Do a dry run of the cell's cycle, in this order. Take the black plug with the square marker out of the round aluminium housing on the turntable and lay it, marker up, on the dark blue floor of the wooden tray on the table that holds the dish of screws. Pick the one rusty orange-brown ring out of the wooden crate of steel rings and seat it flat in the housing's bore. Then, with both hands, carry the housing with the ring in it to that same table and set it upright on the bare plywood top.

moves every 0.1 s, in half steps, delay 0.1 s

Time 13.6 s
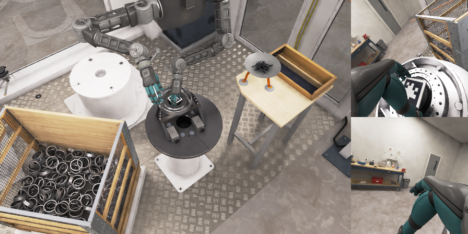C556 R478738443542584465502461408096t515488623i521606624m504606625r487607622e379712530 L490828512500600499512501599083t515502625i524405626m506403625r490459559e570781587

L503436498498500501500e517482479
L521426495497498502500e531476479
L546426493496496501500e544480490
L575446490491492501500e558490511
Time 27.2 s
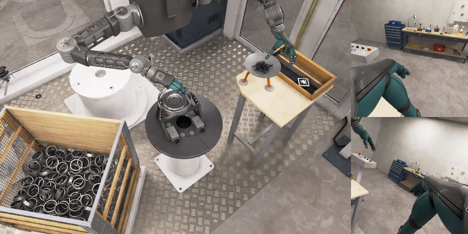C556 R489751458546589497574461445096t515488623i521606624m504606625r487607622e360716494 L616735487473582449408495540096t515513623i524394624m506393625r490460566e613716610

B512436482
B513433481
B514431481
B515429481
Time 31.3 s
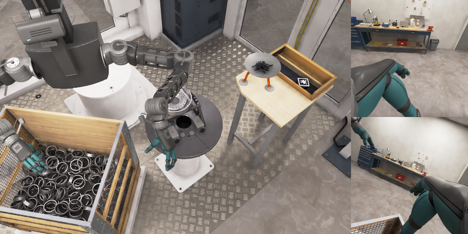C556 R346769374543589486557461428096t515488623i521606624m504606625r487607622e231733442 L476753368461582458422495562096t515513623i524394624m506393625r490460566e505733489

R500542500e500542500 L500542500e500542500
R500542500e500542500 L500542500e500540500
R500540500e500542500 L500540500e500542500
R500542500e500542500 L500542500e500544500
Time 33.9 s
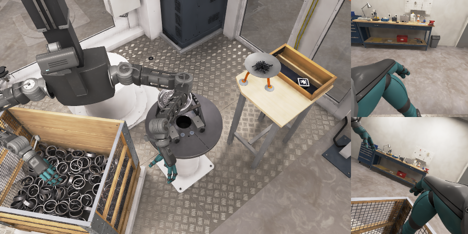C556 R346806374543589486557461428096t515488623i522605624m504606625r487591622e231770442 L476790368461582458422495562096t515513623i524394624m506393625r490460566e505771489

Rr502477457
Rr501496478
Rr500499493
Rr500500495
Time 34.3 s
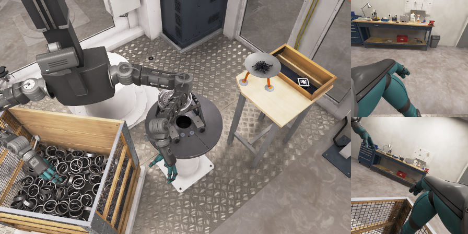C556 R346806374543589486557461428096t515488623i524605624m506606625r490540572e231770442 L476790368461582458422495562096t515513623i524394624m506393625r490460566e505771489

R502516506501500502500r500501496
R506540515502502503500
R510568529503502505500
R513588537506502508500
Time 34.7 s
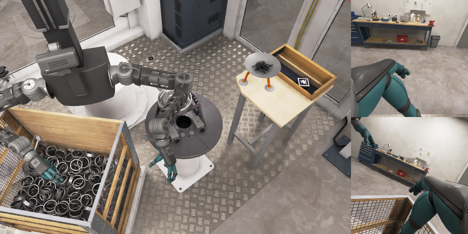C556 R346809375542590486557462427096t515488623i524605624m506606625r490540566e231771441 L476790368461582458422495562096t515513623i524394624m506393625r490460566e505771489

R515598540507502510500
R515600540506502508500
R515602540506504508500
R515604540507504510500
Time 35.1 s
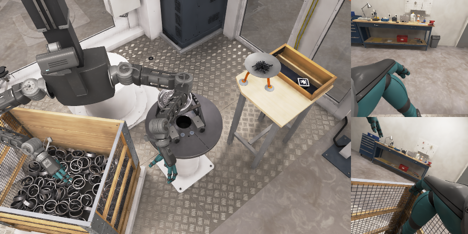C556 R349829383537592489558468425096t515488623i524605624m506606625r490540566e233777439 L476790368461582458422495562096t515513623i524394624m506393625r490460566e505771489

R514604539507502510500
R514604534506502508500e523544480
R514604532506502508500
R513606527506502508500
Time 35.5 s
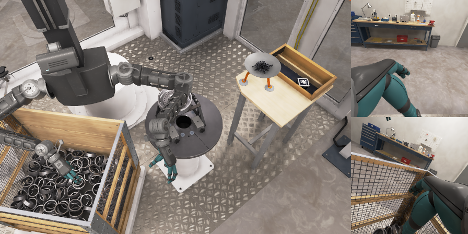C556 R352851392530595493558476423096t515488623i524605624m506606625r490540566e237786435 L476790368461582458422495562096t515513623i524394624m506393625r490460566e505771489

R511608524506502508500
R511608519504502509500
R510608515504502509500e538556489
R511610512504502509500e541554489
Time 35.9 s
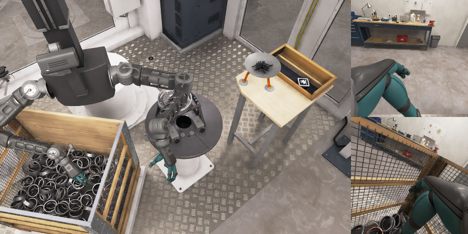C556 R354874397524597496559482421096t515488623i524605624m506606625r490540566e244798432 L476790368461582458422495562096t515513623i524394624m506393625r490460566e505771489

R510610508503502508500e542554494
R509610506503500508500
R507610500503500508500
R507610496503500508500
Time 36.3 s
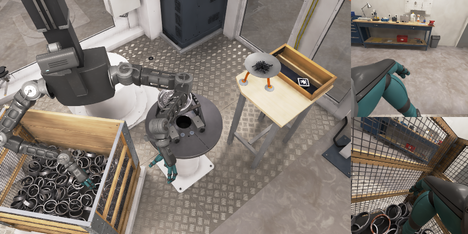C556 R356897399518598498559488420096t515488623i524605624m506606625r490540566e253810431 L476790368461582458422495562096t515513623i524394624m506393625r490460566e505771489

R506608494503500508500e552550501
R506604494503500508500e554546502
R504588495502500506500e549540505
R502566496501500504500
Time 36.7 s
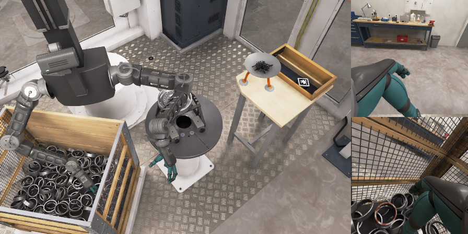C556 R357920398513599501560493420096t515488623i524605624m506606625r490540566e264821431 L476790368461582458422495562096t515513623i524394624m506393625r490460566e505771489

R501538497
hold
hold
hold
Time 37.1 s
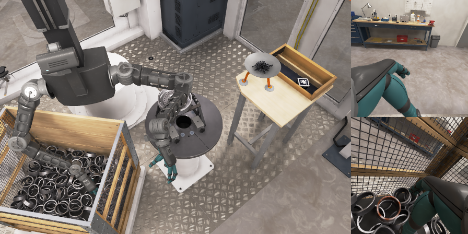C556 R357930398511599501560494420096t515488623i524605624m506606625r490540566e269825433 L476790368461582458422495562096t515513623i524394624m506393625r490460566e505771489

R504502499
R516520499499500503500
R529538497497500507500
R544554497497502509500
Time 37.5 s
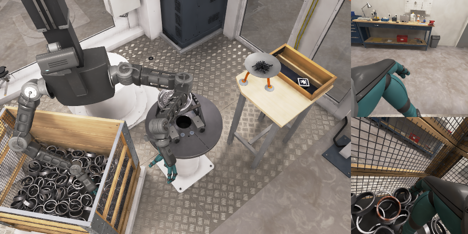C556 R358931397510599501560495420096t515488623i524605624m506606625r490540566e271826433 L476790368461582458422495562096t515513623i524394624m506393625r490460566e505771489

R549564498497502509500
R548564499496500508500e586536512
R539558498496500508500
R525548498
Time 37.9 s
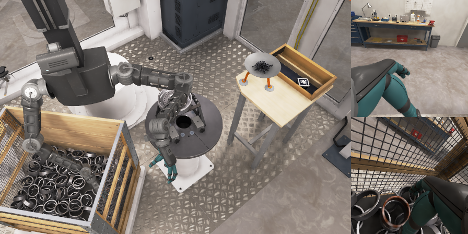C556 R369945397503600498560496420096t515488623i524605624m506606625r490540566e291836435 L476790369461582458422495562096t515513623i524394624m506393625r490460566e505771489

R513540498499500503500
R504534499
R502528499498500501500
R500516500
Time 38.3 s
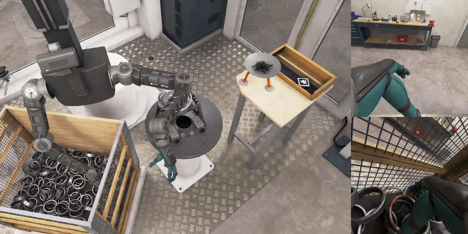C556 R371953396501600498560497420096t515488623i524605624m506606625r490540566e299838438 L476790368461582458422495562096t515513623i524394624m506393625r490460566e505771489

hold
hold
hold
hold
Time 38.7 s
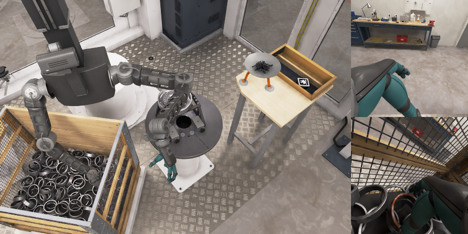C556 R371955396501600497560497420096t515488623i524605624m506606625r490540566e301839440 L476790368461582458422495562096t515513623i524394624m506393625r490460566e505771489

R497498499t500505501i500493501m500494500
R494498499502500499500t500512501i500487501m500488500
R494498499t500508501i500493501m500488500
R499498498500500500500t500506500i500496500m500495500
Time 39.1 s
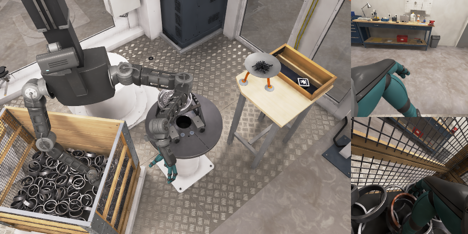C556 R371955396501600497560497420091t515493624i524598626m506601625r490540566e300839440 L476790368461582458422495562096t515513623i524394624m506393625r490460566e505771489

R502498499498500501500t500502500i500499500
Rt500511502i499494501m500497500r500500499
Rt500521502i499490501m500492500r500500497
Rt501527501i499487501m500488499
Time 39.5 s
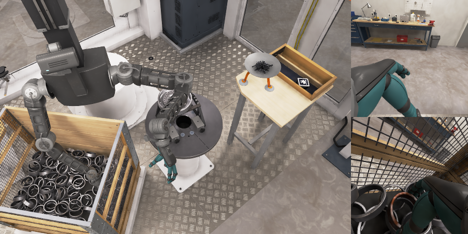C556 R370954396501600497560497420084t515496624i524596625m506596625r490540566e300839440 L476790369461582458422495562096t515513623i524394624m506393625r490460566e505771489

Rt501525501i499487501r500500497
Ri499486501r500500497
hold
Ri499487501m500489500r500500497
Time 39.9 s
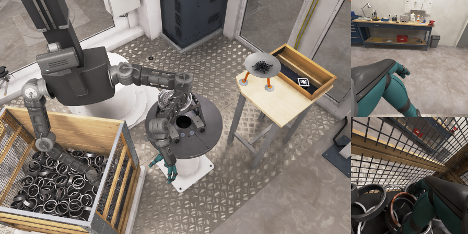C556 R370954396501600497560497420081t515498625i524595626m506594625r490540562e300839439 L476790368461582458422495562096t515513623i524394624m506393625r490460566e505771489

R502500499
Rr500501497
hold
hold
R502482499r500501498
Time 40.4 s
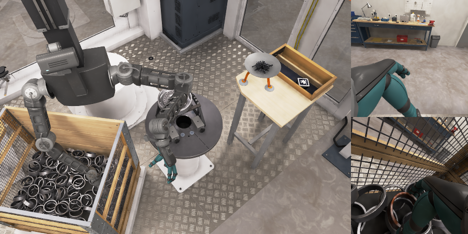C556 R371954396501600497560497420081t515498625i524595626m506594625r490541558e300839439 L476790368461582458422495562096t515513623i524394624m506393625r490460566e505771489

R500462500
R493446500499496498500e444474468
R484434501501492497500
R477414501501486497500
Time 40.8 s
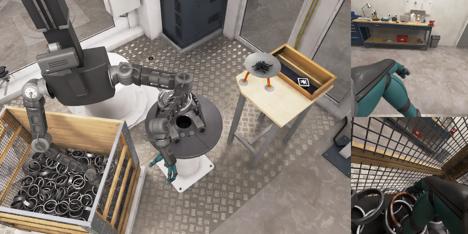C556 R370948396501600497561496421081t515498625i524595626m506594626r490542556e293836436 L476790369461582458422495562096t515513623i524394624m506393625r490460566e505771489

R473398504501482494500
R472392505501482494500e415432461
R471390503501484494500e424426462
R474390498501486494500e429426471
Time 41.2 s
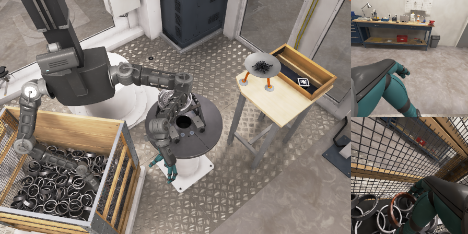C556 R365928397505600497569495428081t515498625i524595626m506594626r490542556e275825428 L476790368461582458422495562096t515513623i524394624m506393625r490460566e505771489

R475390495500488493500e434428477
R476390490500490493500
R477390487499494491500
R480388482499496491500
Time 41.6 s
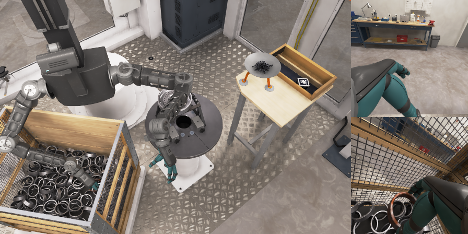C556 R359902396510599497575491434081t515498625i524595626m506594626r490542556e258806423 L476790369461582458422495562096t515513623i524394624m506393625r490460566e505771489

R481390479498500489500t502524500r500501500
R482390476498502489500e456434506
R480392475499504488500e460434508
R484392472499504488500e462438511
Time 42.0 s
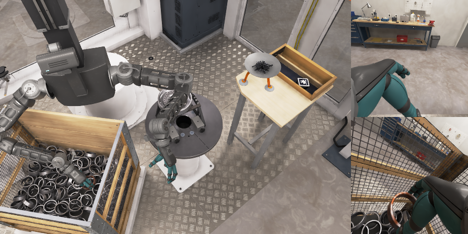C556 R355879392518598496574484434081t516498625i524595626m506594626r490543556e248793425 L476790369461582458422495562096t515513623i524394624m506393625r490460566e505771489

R484392472498506489500e465444516
R484390472497506488500
R484392472497506488500
R483392471497506488500
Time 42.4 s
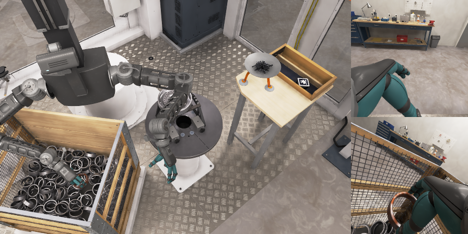C556 R353859387525597493570477432081t516498625i524595626m506594626r490543556e242784428 L476790368461582458422495562096t515513623i524394624m506393625r490460566e505771489

R485392471498506489500
R487392470498508489500
R494392470498510487500
R509398467498518487500e498476501
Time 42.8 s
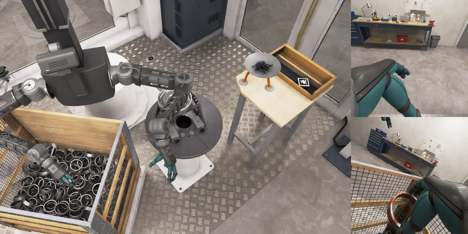C556 R350836380532594490564470429081t516498625i524595626m506594626r490543556e236775433 L476790368461582458422495562096t515513623i524394624m506393625r490460566e505771489

R531404467497524488500e513480477
R551420468495532489500
R564438469498536489500
R573454472499538491500
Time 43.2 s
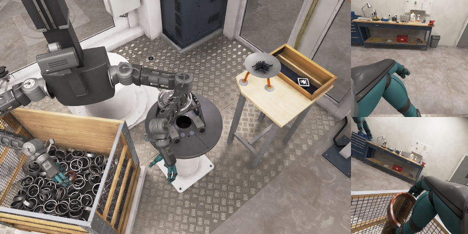C556 R355817373538591482549464420081t516498625i524595626m506594626r490543556e239772430 L476790368461582458422495562096t515513623i524394624m506393625r490460566e505771489

R577464475498538494500t500524501i498486501
R580468475498540494500
R578468476497540492500e611506425
R575470476498538494500e613500435
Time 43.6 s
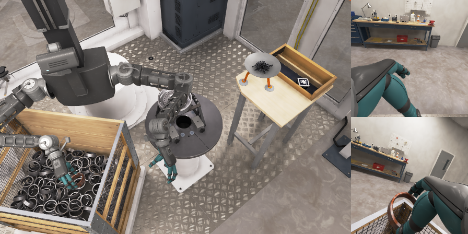C556 R371809367536589471523462410081t515498625i524595626m506594626r490543556e256774413 L476790368461582458422495562096t515513623i524394624m506393625r490460566e505771489

R571472476498534494500e612498448
R556478484499528496500e594494463
R539484490498520497500
R518490495499510498500
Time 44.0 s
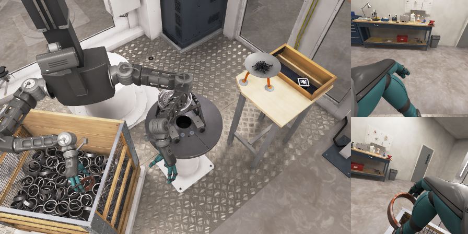C556 R385803362531587462498461408081t515498625i523595626m505594626r490543556e279774401 L476790368461582458422495562096t515513623i524394624m506393625r490460566e505771489

hold
hold
hold
hold
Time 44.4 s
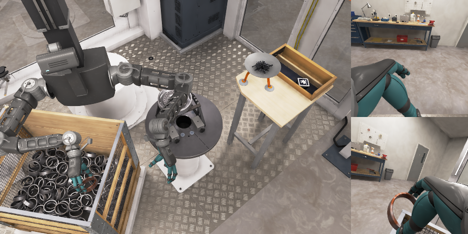C556 R388802362530587460494460408081t515498625i523595626m505594626r490543556e283773400 L476790368461582458422495562096t515513623i524394624m506393625r490460566e505771489

B499502499
B497506497
B495510496
B493514494
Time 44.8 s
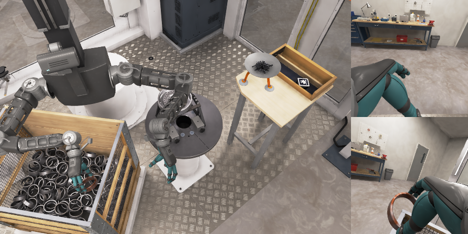C556 R388802362530587460493460409081t515498625i523595626m505594626r490543556e283773401 L476790369461582458422495563096t515513623i524394624m506393625r490460566e505771489

B491519492
B489523490
B487526488
B485530486
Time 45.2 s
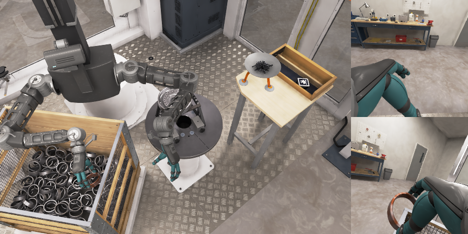C556 R392802367529587459491460409081t515498625i523595626m505594626r490543556e288773408 L481790372460582459424495564096t515513623i524394624m506393625r490460566e512771491

B483534484
B481537483
B478540482
B475544480
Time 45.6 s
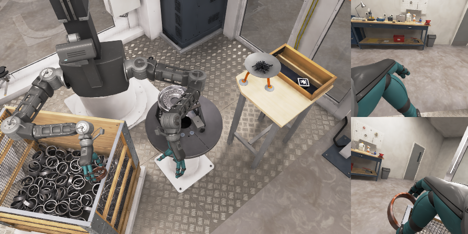C556 R398802377527587458487460409081t515498625i523595626m505594626r490543556e295773421 L487790377458582461427495568096t515513623i524394624m506393625r490460566e523771494

B473547479
B471549478
B468551476
B466554475
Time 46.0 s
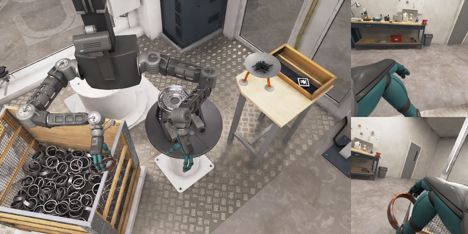C556 R408802390525587456481460410081t515498625i523595626m505594626r490543556e308773440 L496790384456582464431495572096t515513623i524394624m506393625r490460566e539771499

B463556474
B460556473
B458557472
B457558472
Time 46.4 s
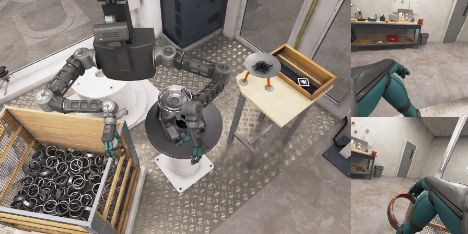C556 R419802408521587455474460412081t515498625i523595626m505594626r490543556e323773465 L507790395453582467437495578096t515513623i524394624m506393625r490460566e558771506

Rt500525500m501490499 B454559471
B452559471
B450558471
B448557470
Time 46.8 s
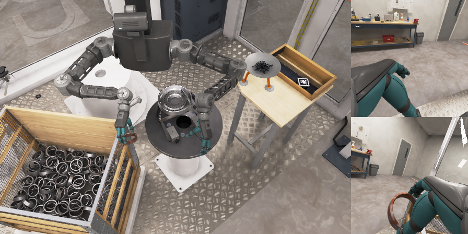C556 R432802428517587453467460414081t514498624i523595626m506594625r490543556e341773492 L519790408450582471444495583096t515513623i524394624m506393625r490460566e579771513

B447557470
B446556470
B445554471
B444552471
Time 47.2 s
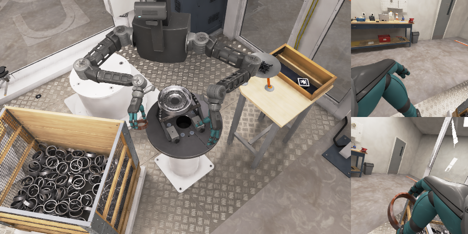C556 R446802450513587452460460418081t514498624i523595626m506594625r490543556e361773521 L530790422448582476451495587096t515513623i524394624m506393625r490460566e600771522

B444550471
Rt502525501i499487501 B444548471
B445545472
B446543473
